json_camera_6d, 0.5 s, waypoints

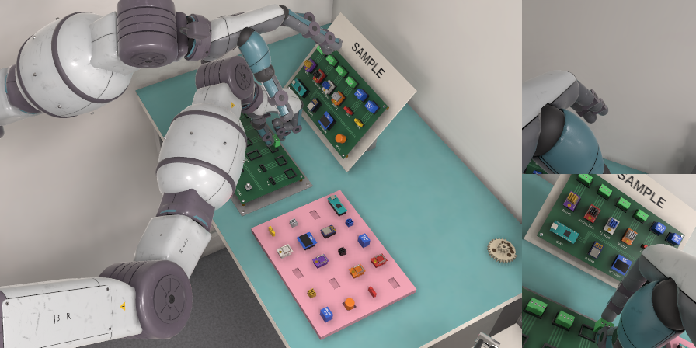R 32 -80 1501, 0 64 77, 92 -30 25, 0, tips 22 43 153, 24 72 155, 9 54 88. L 70 -149 1061, 70 62 34, -51 78 -37, 119, tips 21 14 152, 30 -130 154, 6 -130 154. Base. Camera 1988, 0 -64 -77
{"right": {"position": [0.032, -0.080, 1.501], "rotation": [-0.392, -0.710, 0.585, 0.920, -0.303, 0.248], "gripper": 0.000, "thumb": [0.022, 0.043, 0.153], "index": [0.024, 0.072, 0.155], "middle": [0.009, 0.054, 0.088]}, "left": {"position": [0.070, -0.149, 1.061], "rotation": [0.498, -0.090, -0.863, -0.508, 0.775, -0.374], "gripper": 0.119, "thumb": [0.021, 0.014, 0.152], "index": [0.030, -0.130, 0.154], "middle": [0.006, -0.130, 0.154]}, "base": [0.000, 0.000, 0.000]}

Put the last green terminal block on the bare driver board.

{"right": {"position": [0.028, -0.081, 1.510], "rotation": [-0.392, -0.712, 0.582, 0.920, -0.305, 0.245], "gripper": 0.000, "thumb": [0.022, 0.047, 0.152], "index": [0.025, 0.069, 0.154], "middle": [0.009, 0.054, 0.088]}, "left": {"position": [0.070, -0.148, 1.061], "rotation": [0.498, -0.090, -0.863, -0.509, 0.775, -0.374], "gripper": 0.119, "thumb": [0.021, 0.013, 0.152], "index": [0.030, -0.130, 0.154], "middle": [0.006, -0.130, 0.154]}, "base": [0.000, 0.000, 0.000]}
